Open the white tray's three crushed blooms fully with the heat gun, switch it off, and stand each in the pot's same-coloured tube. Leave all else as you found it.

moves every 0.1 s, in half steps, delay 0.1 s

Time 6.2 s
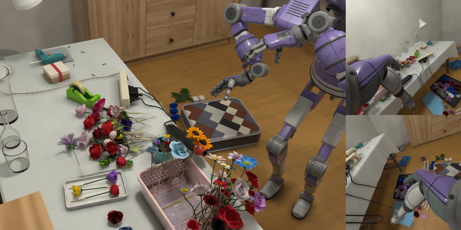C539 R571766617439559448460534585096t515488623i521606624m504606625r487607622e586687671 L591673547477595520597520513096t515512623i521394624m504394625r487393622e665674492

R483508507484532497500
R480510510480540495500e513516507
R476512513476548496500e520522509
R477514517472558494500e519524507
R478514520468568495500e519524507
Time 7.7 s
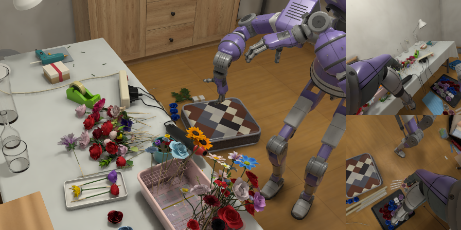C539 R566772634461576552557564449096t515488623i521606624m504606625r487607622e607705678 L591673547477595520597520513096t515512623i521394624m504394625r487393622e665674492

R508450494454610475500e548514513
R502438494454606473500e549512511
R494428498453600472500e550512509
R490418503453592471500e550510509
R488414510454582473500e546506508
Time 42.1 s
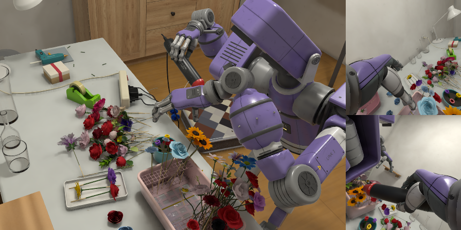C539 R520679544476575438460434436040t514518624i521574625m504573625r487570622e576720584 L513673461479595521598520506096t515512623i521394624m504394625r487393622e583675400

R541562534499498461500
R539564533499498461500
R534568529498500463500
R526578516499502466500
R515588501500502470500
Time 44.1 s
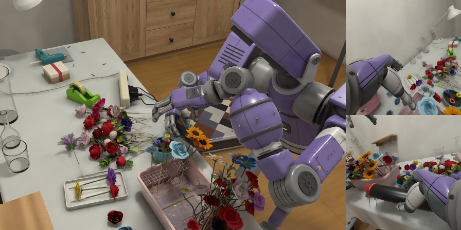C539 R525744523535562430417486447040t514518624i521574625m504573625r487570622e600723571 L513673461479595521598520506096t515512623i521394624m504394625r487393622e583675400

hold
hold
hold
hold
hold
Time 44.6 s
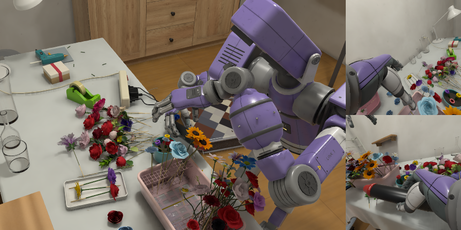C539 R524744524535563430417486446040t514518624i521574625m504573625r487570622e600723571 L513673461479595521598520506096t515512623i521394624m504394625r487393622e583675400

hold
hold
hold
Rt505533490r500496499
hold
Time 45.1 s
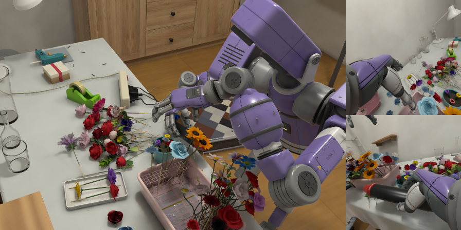C539 R524744524535563430417486446040t514518624i521574625m504573625r487570622e600723571 L513673461479595521598520506096t515512623i521394624m504394625r487393622e583675400

R500500500
R500506500
R501514498502500501500
R501520498
R500522500502502501500e503494503
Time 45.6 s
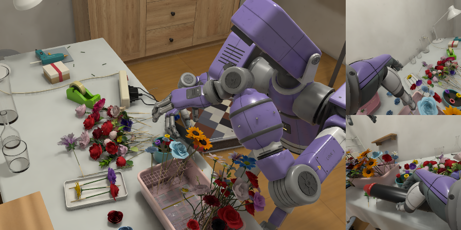C539 R525746523535563431417486446040t515518624i521574625m504573625r487569621e600724571 L513673461479595521598520506096t515512623i521394624m504394625r487393622e583675400

R500518500e502488511
R500514500t502524495i500487497m500495499r501497499e502488513
Rt501507499i500496499m500498500r500499500
Rt500499500i500501500m500501500r500501500
Rt500499500i500501500m500502500r500502500
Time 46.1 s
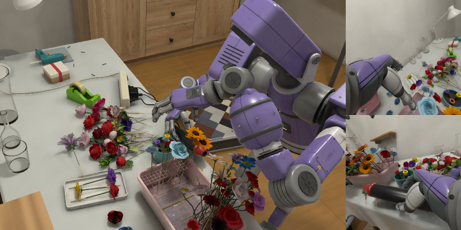C539 R524750523534564431416487447042t515517624i521574625m504574625r487569622e600722572 L513673461479595521598520506096t515512623i521394624m504394625r487393622e583675400

Rt500499500i500502500m500502500r500503500
R499500502t500499500i500502500m500503500r500503500
Rt500494500i500506500m500506500r500508500
Rt500491500i500510500m500511500r500514500
Rt500493500i500508500m500508500
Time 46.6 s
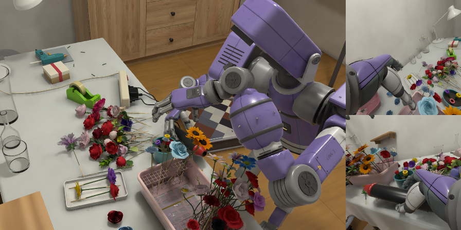C539 R524750523534564431416487447051t515513624i521579625m504579625r487576622e600722572 L513673461479595521598520506096t515512623i521394624m504394625r487393622e583675400

Ri500504500
hold
hold
R500498500
R499486502t500501500e500484519
R496474505501500503500e495466538
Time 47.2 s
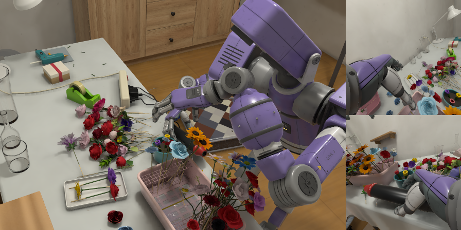C539 R524750523534564431416487447063t515507624i521586625m504585625r487586622e600722572 L513673461479595521598520506096t515512623i521394624m504394625r487393622e583675400

R490460509e489452554
R480450514504500501500e480458550
R465448520509502505500e469470540
R453450524512502508500
R451458525516502510500
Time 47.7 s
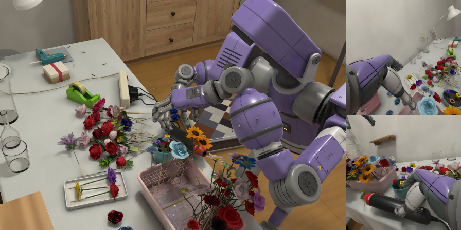C539 R518738527531568434417486447062t514508624i521586625m504585625r487586622e596712584 L513673461479595521598520506096t515512623i521394624m504394625r487393622e583674400

R453466524519504511500
R460480522522504514500
R469492521526504518500
R476496521527506518500
R479498518526506518500
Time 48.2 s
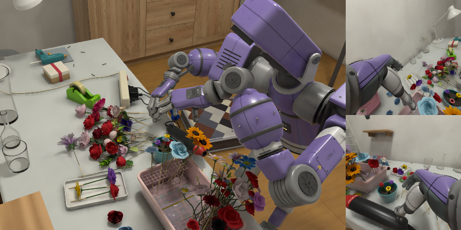C539 R507732534519584449417486447062t514508624i521586625m504585625r487586622e588707591 L513673461479595521598520506096t515512623i521394624m504394625r487393622e583674400

R483500513521504514500
R486500510516502510500
R492500506509500505500
R497500503503500503500
hold
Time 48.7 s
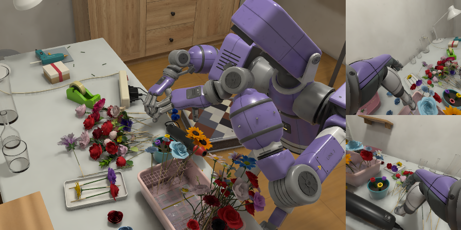C539 R503732537510592461417486446062t514508624i521586625m504585625r487586622e587704593 L513673461479595521598520506096t515512623i521394624m504394625r487393622e583674400

hold
R501502498
R503512497
R506526494
R509536493
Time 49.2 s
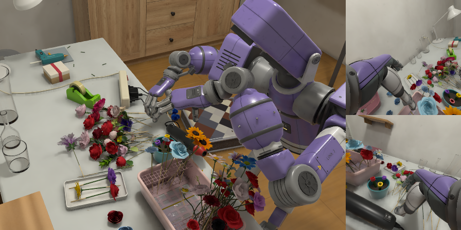C539 R504734537510592461417486447062t514508624i521586625m504585625r487586622e587705592 L513673461479595521598520506096t515512623i521394624m504394625r487393622e583674400

R509542493
R506540496
R503532497
R501524498
R500514500
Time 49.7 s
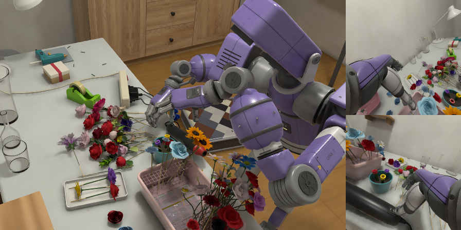C539 R505743536509591461417486447062t514508624i521586625m504585625r487586622e590708589 L513673461479595521598520506096t515512623i521394624m504394625r487393622e583674400

R500502500
R499488502
R496464505t500499500
R492446510
R493450508
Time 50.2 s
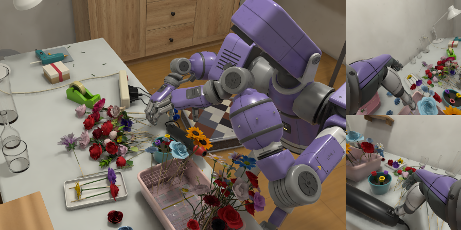C539 R505739537510592461417486447062t515508624i521585625m504585625r487586622e590707590 L513673461479595521598520506096t515512623i521394624m504394625r487393622e583674400

R495462507
R499480504
hold
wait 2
Ri500501500
Rt500495501i501506501m501503501r501493499
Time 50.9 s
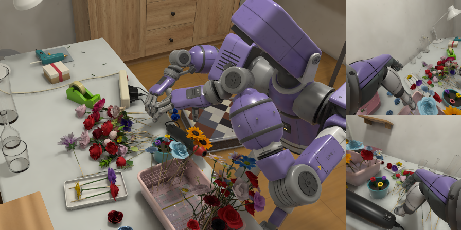C539 R504733538510592461417486447062t515508624i521586625m504585625r487586622e588704593 L513673461479595521598520506096t515512623i521394624m504394625r487393622e583674400

Rt500488501i502513501m501510501r501473489
Rt500483499i503517499m502517500r502456466
Rt500485498i502514498m502517500r502463450
Rm502512499r502481457
hold
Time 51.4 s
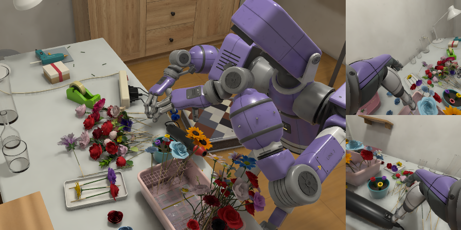C539 R504733538510592461417486447096t515490624i524605625m506603626r489541581e588704593 L513673461479595521598520506096t515512623i521394624m504394625r487393622e583674400

Rr501500492
hold
R496496494498500499500t500509501i500494500m500494500r500500499
R488488485492498497500t500515501i500489500m500489500
R477478469484496497500t500515501i500488500m500488500
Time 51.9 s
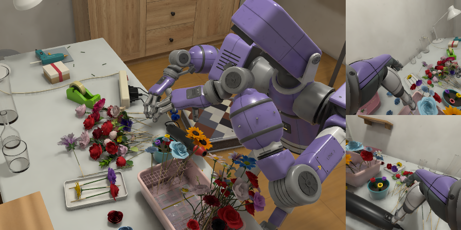C539 R503732537510591460417486447094t515492624i523601626m507603625r490540566e587704593 L513673461479595521598520506096t515512623i521394624m504394625r487393622e583674400

R467466450474496495500t500513500i500489500m500488500
R459456437468494495500t500513500i500487500m500488500
R455452431466494494500t500514500i500487500m500488500
R453452428464494494500t500514500i500488500m500488500
R453452430464494494500t500511500i500488500m500488500
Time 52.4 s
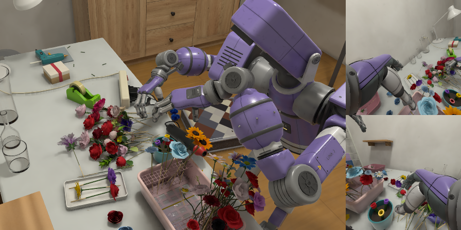C539 R493721521517577438418476447053t515514624i523581625m507584625r490540566e572709593 L513673461479595521598520506096t515512623i521394624m504394625r487393622e583674400

R456460433470492496500t500509500i500488500m500488500
R460472435477488498500t500508500i500488500m500488500
R461490437488482504500t500509500i500490500m500488500
R464508445500476513500t500503500i500495500m500495500
R466520446508472518500t500504500i500497500m500494500
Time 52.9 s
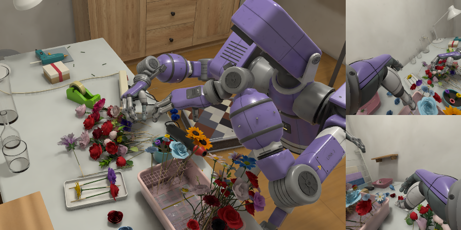C539 R483713503527563427425466443021t515528624i523564625m507566626r490540566e551714588 L513673461479595521598520506096t515512623i521394624m504394625r487393622e583674400

R469526449512472519500t500502499m500498499
R469526449514472520500t501512496i499494498m499494497r500501498
R469526449514472520500t500501500i500499500m500499500r500501500
R469526449512472519500t501509498i500495499m500495499r500500499
R470526447512472519500t502516494i499492497m500491497r500500497
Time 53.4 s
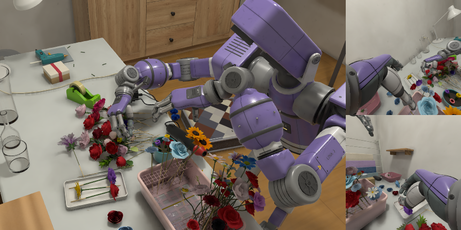C539 R475721489533576443450463422010t515535623i523560625m506561624r490541565e529710581 L513673461479595521598520506096t515512623i521394624m504394625r487393622e583674400

R471526449512472519500t500499500i501500500m500500501r500499500
R469526449514472520500t499492503i501505502m500504502r500500501
R469526449514472520500
R470526447512472521500i500503501
R472526448512472519500
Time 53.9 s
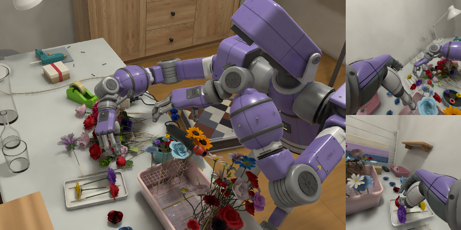C539 R466728476531587462480467408013t515533624i524561626m506561625r490540566e510704567 L513673461479595521598520506096t515512623i521394624m504394625r487393622e583674400

R472526448514472520500
R473524446514472520500
R473524446512470519500
R472526448512472519500
R473528450512472519500
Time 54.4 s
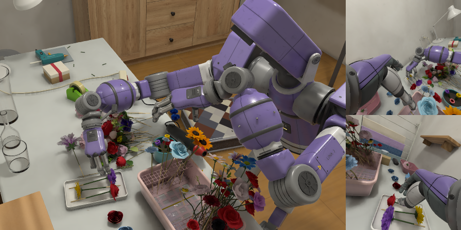C539 R459736463523595480511477403014t515532625i524561626m506561625r490540566e500705543 L513673461479595521598520506096t515512623i521394624m504394625r487393622e583674400

R478528460511478517500
R485528471506484513500
R492528482504490508500
R498520495
R498512499
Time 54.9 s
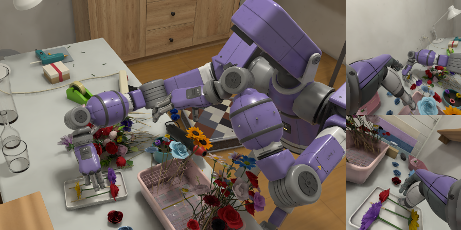C539 R454743455515598490528486405014t515532625i524561626m506561625r490540566e496702525 L513673461479595521598520506096t515512623i521394624m504394625r487393622e583674400

R500506500
hold
hold
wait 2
R502514501
R502530501
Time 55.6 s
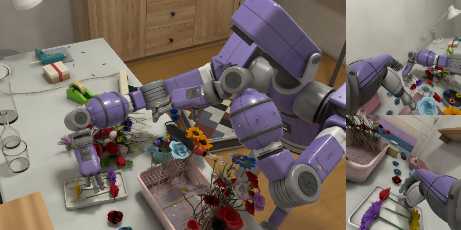C539 R454744455515598490528486405014t515532625i524561626m506561625r490540566e496702524 L513673461479595521598520506096t515512623i521394624m504394625r487393622e583674400

R502542501
R502544501
R504534501
R503518499
R500508500
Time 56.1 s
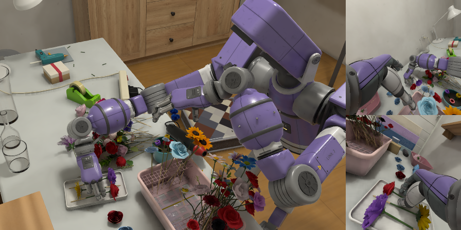C539 R455754455515598490528486405014t515532625i524561626m506561625r490540566e498705523 L513673461479595521598520506096t515512623i521394624m504394625r487393622e583674400

hold
R500500500500502500500
Rt500504500i500497500m500497500
Rt500506500i500494500m500495500
Rt500506500m500495500
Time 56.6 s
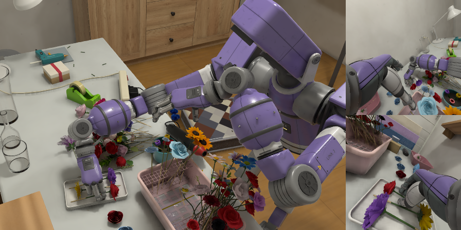C539 R455755455515598490527486405013t515533625i524561626m506561625r490540566e498706523 L513673461479595521598520506096t515512623i521394624m504394625r487393622e583674400

Rt500506500i500494500m500495500
Rt500506500i500494500m500495500
Rt500504500m500495500
Rt500504499i499498499m500499499
Rr500500499
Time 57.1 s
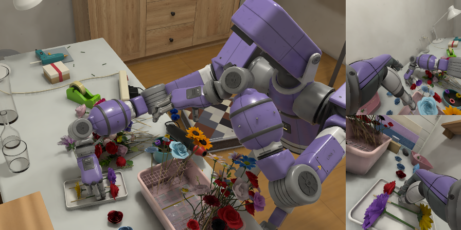C539 R455755455515598490527486405001t515538626i524554627m507554626r490540566e498706523 L513673461479595521598520506096t515512623i521394624m504394625r487393622e583674400

Rr500500498
Rt501504498
R500498500
R500492500
R500482500
